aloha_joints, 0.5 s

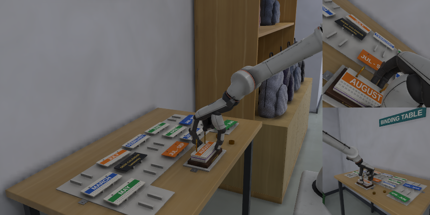R joints 3 -13 135 -2 24 -9, 519 1 47, 0 2 -100, 100 -5 0, 54, tips 21 28 177, 33 103 178, 9 104 178, -14 61 79, -31 60 72. Torso joints 376. Base. Camera 137 1026 542, 47 -83 -30, -88 -48 -5
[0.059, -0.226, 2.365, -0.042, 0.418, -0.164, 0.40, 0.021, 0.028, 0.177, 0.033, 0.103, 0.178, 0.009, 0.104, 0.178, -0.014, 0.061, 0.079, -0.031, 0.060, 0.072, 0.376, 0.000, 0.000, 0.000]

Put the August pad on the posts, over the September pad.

[0.063, -0.231, 2.358, -0.028, 0.432, -0.194, 0.43, 0.021, 0.025, 0.177, 0.034, 0.106, 0.178, 0.009, 0.106, 0.178, -0.014, 0.062, 0.079, -0.030, 0.059, 0.073, 0.376, 0.000, 0.000, 0.000]
